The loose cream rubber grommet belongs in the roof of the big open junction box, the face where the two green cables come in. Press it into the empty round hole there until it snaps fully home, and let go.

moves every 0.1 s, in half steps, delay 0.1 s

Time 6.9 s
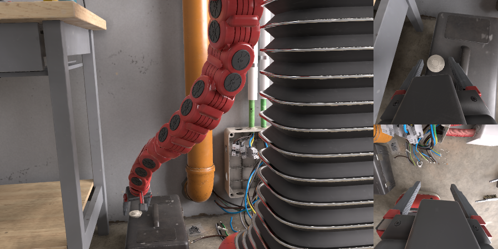C512 R596579593500600500600500509080e583517547 L447651562480582554594500535066e490565497

L502502497
hold
L501500498500500500466
hold
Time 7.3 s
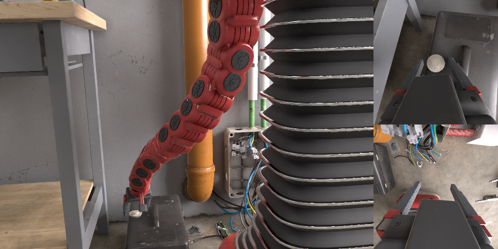C512 R596579593500600500600500509080e583517547 L447652562480582554594500535066e490566498

L500498500
hold
hold
hold
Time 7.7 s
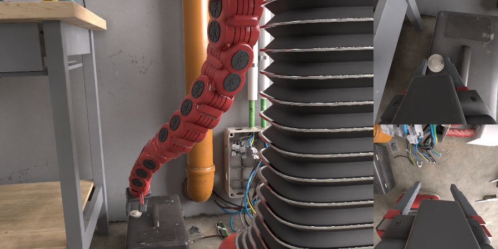C512 R596579593500600500600500509080e583517547 L447652562480582554594500535042e490566498

L501492498
L501482498
L501468498
L500454500
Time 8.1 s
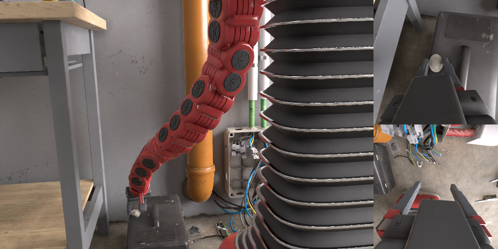C512 R596579593500600500600500509080e583517547 L447651561480582554594500535036e490565496

L498444503
L502448501500500500494
L502454501
L502466501
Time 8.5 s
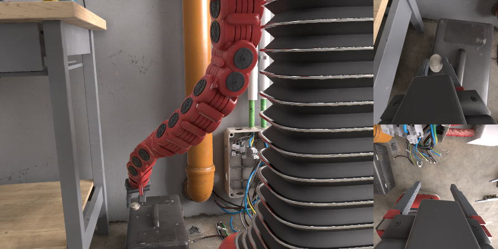C512 R596579593500600500600500509080e583517547 L447643562479582553594501535036e489563492

L502476501
L501488498
hold
hold
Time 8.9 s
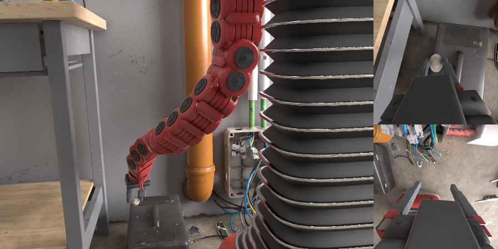C512 R596579593500600500600500509080e583517547 L447640562479582554594500535035e488561489

hold
L513488501500504500500
L527476502501506498500
L549458508501508498500
L565442515501510498500
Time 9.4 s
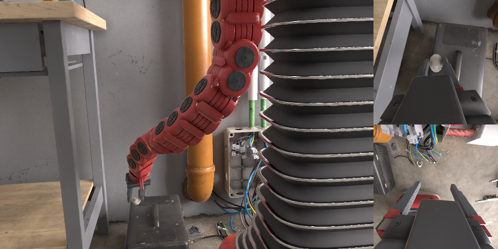C512 R596579593500600500600500509080e583517547 L449639562480582554594500534035e488561488

L584430524500514500500e509476473
L599424528500516500500e512474479
L606418537503518499500e513474489
L608418541501518498500e521478501
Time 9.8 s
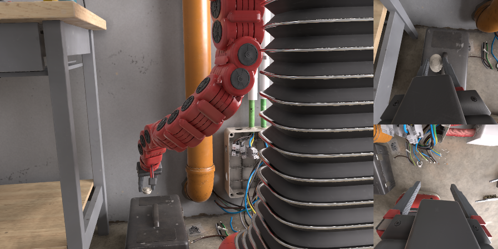C512 R596579593500600500600500509080e583517547 L461629565483582555596501528035e490558483

L609420544501520498500
L609420548501520498500
L608420552501520498500
L609422555501520498500
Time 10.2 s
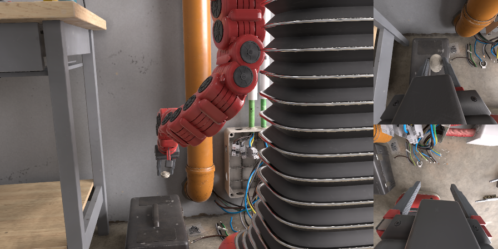C512 R596579593500600500600500509080e583517547 L478616571489582556598501518035e493555484

L607424559501518498500
L608426561501518498500
L607430563500518500500
L608432564500520500500
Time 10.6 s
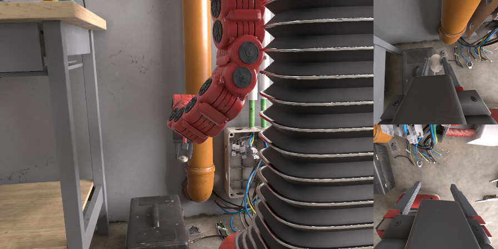C512 R596579593500600500600500509080e583517547 L496604580495582557600500508035e498553491

L608438564500520500500
L609440567500520500500
L608442573500520500500
L609446576500520500500
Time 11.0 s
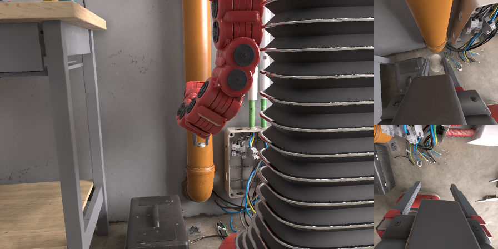C512 R596579593500600500600500509080e583517547 L515593593502582558600500496035e506549508

L605452578500518500500
L603454584501518498500
L599464589501518498500
L595466595501518498500
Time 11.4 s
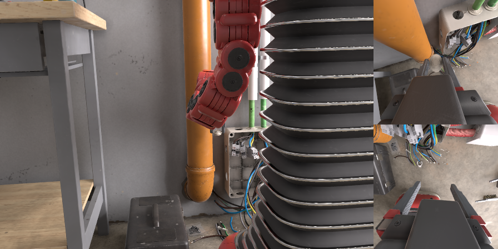C512 R596579593500600500600500509080e583517547 L530587604508582557599500487035e512546520

L590474600500518500500
L582478604500516500500
L570486602502514501500
L556494594502512501500
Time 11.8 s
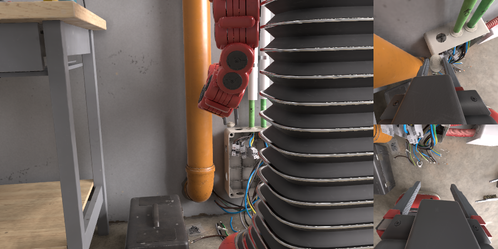C512 R596579593500600500600500509080e583517546 L547582622515582555597499475035e525539541

L540498577502508501500
L528498563502506501500
L517500542502504501500
L507500527
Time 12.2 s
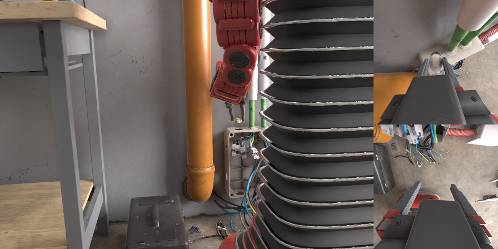C512 R596579593500600500600500509080e583517546 L554582634517582554596499471035e531534549

L503500515
L499498509
hold
L499496502
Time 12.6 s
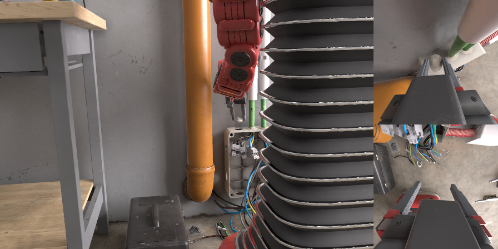C512 R596579593500600500600500509080e583517546 L555583638517582554595500470035e534532552

hold
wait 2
L501508503
L501520505
L502532508
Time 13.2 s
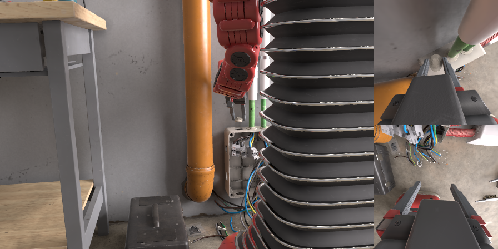C512 R596579593500600500600500509080e583517546 L555583638517582554595500470035e534532553

L500538507
L500536504502500501500
L500530504
L500524500
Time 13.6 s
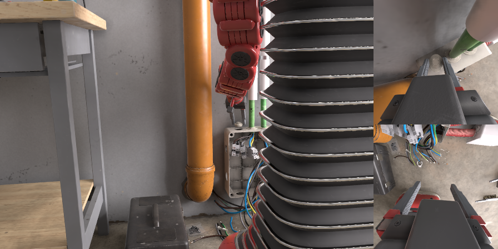C512 R596579593500600500600500509080e583517546 L556589640518582555595500470036e536534553

L498520499
L498512499500500500490
L498508499500500500490
hold
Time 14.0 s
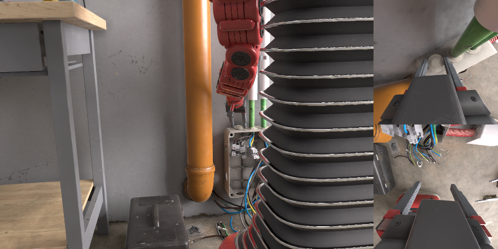C512 R596579593500600500600500509080e583517546 L555592640517582555595500469043e536535553

hold
L500504500
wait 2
L498500499
L499496497
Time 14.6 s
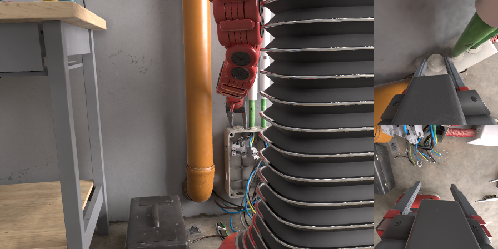C512 R596579593500600500600500509080e583517547 L555592640517582555595500469047e536535553

L498496496
L499496495
hold
L498496496497500501500
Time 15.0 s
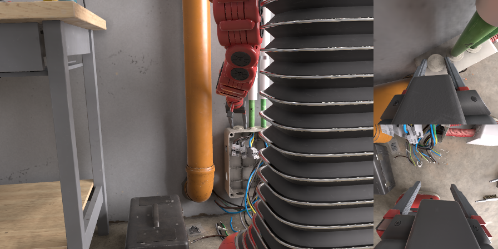C512 R596579593500600500600500509080e583517547 L555592640517582555595500470047e536535553

L498498499492500502500
R500498500 L498500499489500503500
L500502500486500504500
L500502500485500505500
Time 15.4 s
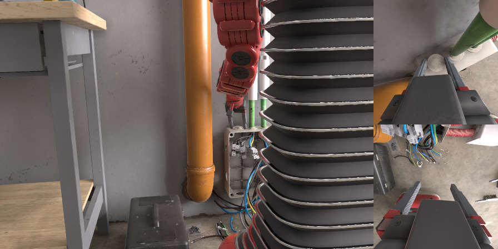C512 R596579593500600500600500509080e583517546 L555593639517584551595500470047e536533554

hold
L503502499492500502500
hold
hold
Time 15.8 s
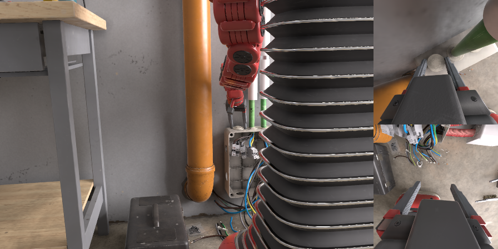C512 R596579593500600500600500509080e583517547 L555593640515588546595500470047e539528559

L501500498
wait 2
L501500498500500500510
L501500498500500500507
hold
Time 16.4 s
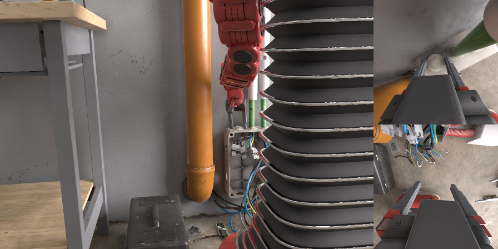C512 R596579593500600500600500509080e583517547 L555593640514588546595500470055e539528559

hold
L503494499503500499500
L502480501509500496500
L502472504515500495500
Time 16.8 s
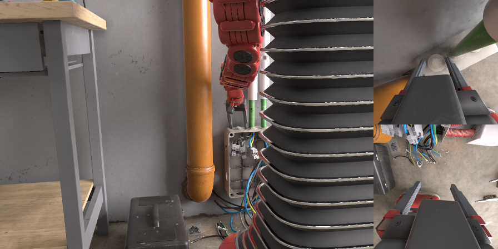C512 R596579593500600500600500509080e583517547 L555593640515588546595500470054e539528559

L501472503519500495500
L502482501516500496500
hold
hold
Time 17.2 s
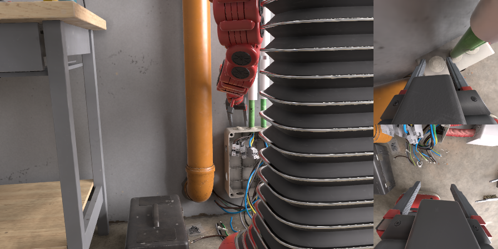C512 R596579593500600500600500509080e583517547 L555589640517583553595500470054e536533554

R501498498
L500498500500500500460
L500498500500500500460
L500496500500500500460
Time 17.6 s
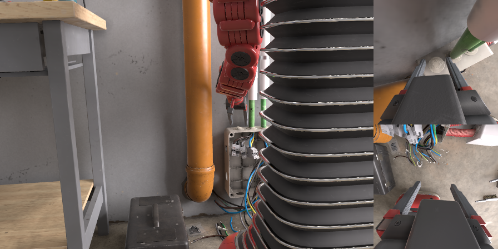C512 R596579593500600500600500509080e583517547 L556589640517582555595500470053e536534553

L499498497500500500462
hold
hold
hold
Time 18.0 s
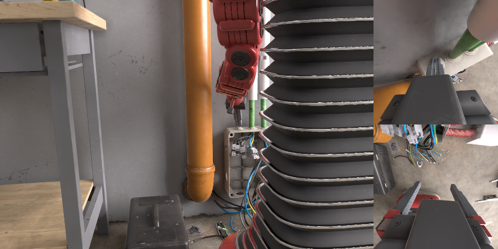C512 R596579593500600500600500509080e583517547 L555589640517582555595500470000e536534553

hold
hold
L500496500
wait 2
L500502500
L501508498
L501514498
L499518497
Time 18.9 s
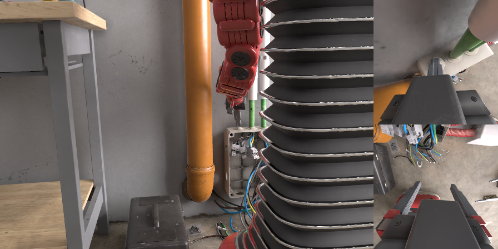C512 R596579593500600500600500509080e583517547 L555589641517582555595500470000e536533554

L498522499
L499530497
L499532497
L499528497
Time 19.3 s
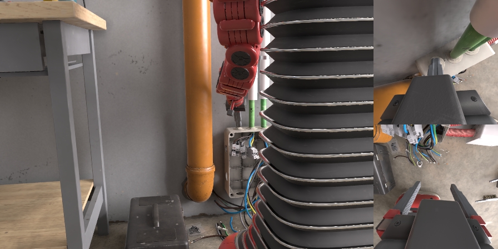C512 R596578593500600500600500509080e583517547 L556590641518581556595500470000e536534553

L499518497
L499508497
L499500497
L499492497
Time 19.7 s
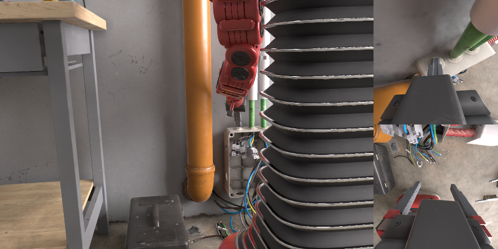C512 R596579593500600500600500509080e584517547 L556590640518581556595500470000e536535553

L499486497
L500484500
L500486500
hold
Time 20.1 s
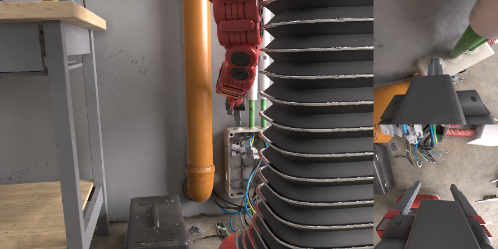C512 R596579593500600500600500509080e583517547 L555589640517582555595500470000e536534553

hold
hold
hold
L497480489
L492462474500500500540
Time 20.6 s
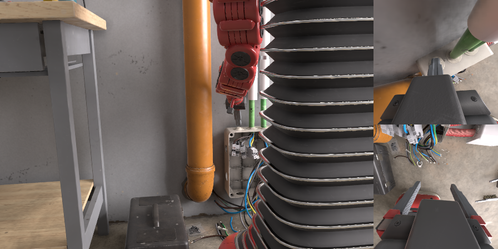C512 R596579593500600500600500509080e583517547 L555588640517582555595500470000e536533554

L480440444501500498540e447500460
L472430418501500498540e425500442
L472438402500502500540
L476452400500502500540
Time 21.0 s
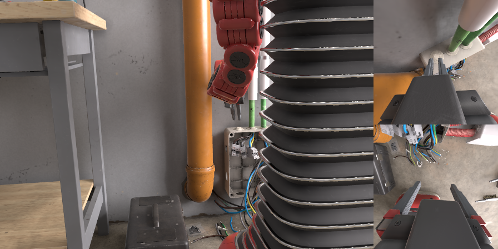C512 R596579593500600500600500509080e583517547 L551578629517581555595500470026e525534545

L479470413500502500540
L481478430498502499539
L487484451
L492488467
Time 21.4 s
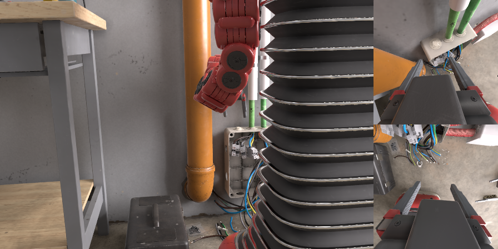C512 R596579593500600500600500509080e583517547 L548574617518581555595500469080e518536536

L493494480
L497496489500500500500
hold
hold
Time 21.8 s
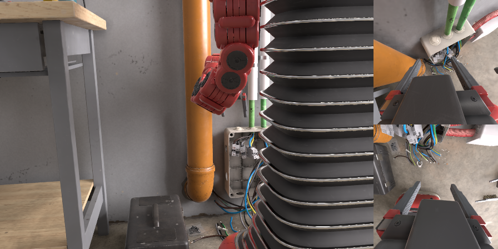C512 R596579593500600500600500509080e583517547 L547574614518582555595500469080e516536535

hold
hold
hold
hold
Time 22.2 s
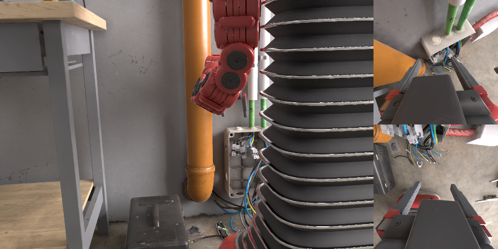C512 R596579593500600500600500509080e583517547 L547574614518582555595500469080e516536535

hold
hold
hold
hold
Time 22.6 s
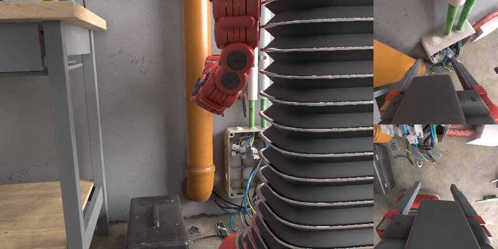C512 R596579593500600500600500509080e583517547 L547574614518582555595500469080e516536535

done
